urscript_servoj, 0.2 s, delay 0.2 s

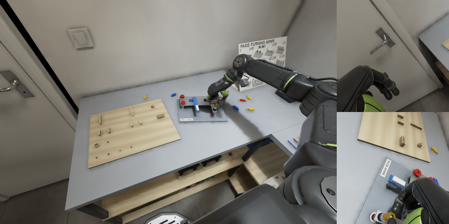R joints 82 69 -88 70 112 -73 -63, 477 -461 100, -13 -17 -98, 48 85 -21, 2, tips 18 34 107, 18 57 108, 6 44 68, -10 41 60, -21 41 54. L joints 124 84 -91 108 88 -85 25, 427 416 342, 0 -1 -100, -100 -1 0, 33, tips 15 -23 124, 24 -70 125, 6 -71 125, -10 -40 66, -21 -39 60. Torso joints 403. Base. Head -23 46. Camera 96 -32 573, 64 -27 -72, -39 -92 0
servoj([1.4358, 1.2026, -1.5360, 1.2193, 1.9518, -1.2787, -1.1043]) # right
rq_move(249) # right
set_thumb([0.018, 0.034, 0.107]) # right
set_index([0.018, 0.057, 0.108]) # right
set_middle([0.006, 0.044, 0.068]) # right
set_ring([-0.010, 0.041, 0.060]) # right
set_little([-0.021, 0.041, 0.054]) # right
servoj([2.1559, 1.4601, -1.5953, 1.8786, 1.5354, -1.4880, 0.4318]) # left
rq_move(167) # left
set_thumb([0.015, -0.023, 0.124]) # left
set_index([0.024, -0.070, 0.125]) # left
set_middle([0.006, -0.071, 0.125]) # left
set_ring([-0.010, -0.040, 0.066]) # left
set_little([-0.021, -0.039, 0.060]) # left
set_torso([0.403])
set_base([0.000, 0.000, 0.0000])
set_head([-0.4004, 0.7979])

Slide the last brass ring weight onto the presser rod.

servoj([1.4199, 1.1966, -1.5362, 1.2100, 1.9541, -1.2650, -1.1136]) # right
rq_move(255) # right
set_thumb([0.018, 0.036, 0.105]) # right
set_index([0.019, 0.054, 0.106]) # right
set_middle([0.006, 0.044, 0.067]) # right
set_ring([-0.010, 0.041, 0.059]) # right
set_little([-0.021, 0.040, 0.055]) # right
set_index([0.024, -0.071, 0.126]) # left
set_base([0.000, 0.000, -0.0001])
